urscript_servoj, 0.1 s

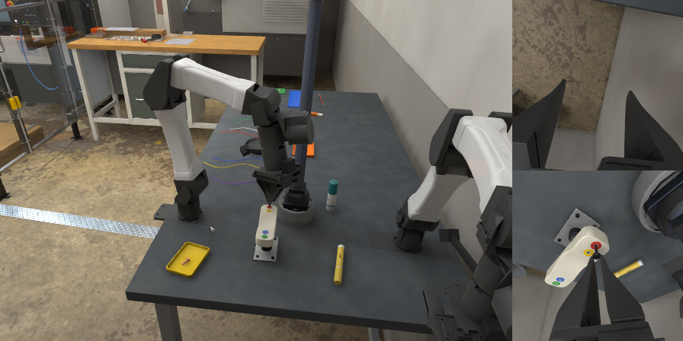R joints 81 -11 114 63 97 25, 101 -59 122, 15 22 -96, -82 57 0, 9. L joints 0 26 71 84 89 2, 399 296 129, -1 -1 -100, -2 100 -1, 75. Camera 832 52 643, -84 -17 -51, -20 98 0
servoj([1.4071, -0.1906, 1.9821, 1.1011, 1.6853, 0.4339]) # right
rq_move(225) # right
servoj([0.0024, 0.4494, 1.2429, 1.4596, 1.5602, 0.0269]) # left
rq_move(0) # left

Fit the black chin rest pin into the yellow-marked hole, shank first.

servoj([1.4036, -0.1904, 1.9346, 1.1434, 1.6844, 0.4310]) # right
rq_move(255) # right
